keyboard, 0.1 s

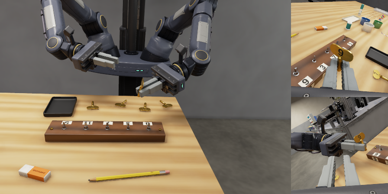R -92 201 710, 91 6 -41, -40 38 -84, 14. L 6 254 609, -81 30 -51, -57 -17 80, 7. Camera 356, 3 41 91, 100 -7 0

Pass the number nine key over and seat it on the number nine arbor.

R> a3 r1 i3 e1 j2 L> d5 f5 s16 q2 l2 x7
